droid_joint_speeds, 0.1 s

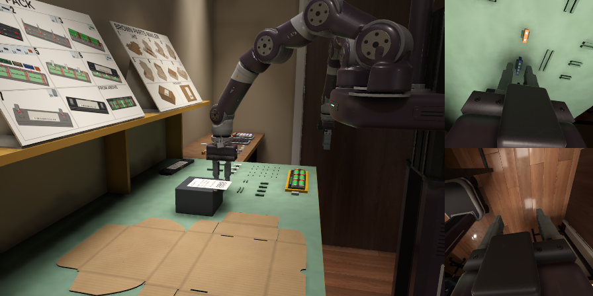R joints 83 55 40 55 0 30 -84, 115 -643 54, 0 -1 -100, 2 -100 1, 72. L joints -27 61 41 43 0 36 -64, 482 -25 37, -1 1 -100, -100 1 1, 27. Torso joints 805. Base. Camera 226 1053 384, 23 -95 -21, -97 -23 1

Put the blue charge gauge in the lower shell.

[0.00, 0.00, 0.00, 0.00, 0.00, 0.00, 0.00, 0.24, 0.01, 0.08, -0.02, -0.05, 0.00, -0.02, -0.01, 0.71, 0.000, 0.000, 0.000, 0.00]
